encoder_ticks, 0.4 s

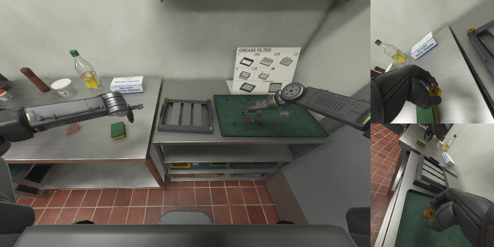R joints 94 64 -109 84 124 -50 -55, 540 -319 113, -3 0 -100, 50 87 -2, 19, tips 12 23 104, 20 55 105, 6 55 105, -9 36 47, -18 35 43. L joints 89 57 -104 111 46 -73 89, 545 272 111, 0 0 -100, -91 -42 0, 19, tips 12 -21 104, 21 -52 105, 5 -54 105, -9 -36 47, -18 -35 43. Torso joints 789. Base. Head 0 50. Camera 131 0 574, 63 0 -77, 0 -100 0
3112,2777,806,3006,3461,1477,1418,19,12,23,104,20,55,105,6,55,105,-9,36,47,-18,35,43,3061,2702,868,3306,2572,1220,3065,19,12,-21,104,21,-52,105,5,-54,105,-9,-36,47,-18,-35,43,789,0,0,2048,2048,2622

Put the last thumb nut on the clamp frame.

3072,2587,844,2964,3519,1377,1221,5,14,41,99,19,46,103,5,46,101,-9,36,47,-18,35,43,3125,2489,766,3272,2595,1216,3198,4,14,-39,99,19,-44,102,5,-45,102,-9,-36,47,-18,-35,43,790,0,0,2048,2049,2622
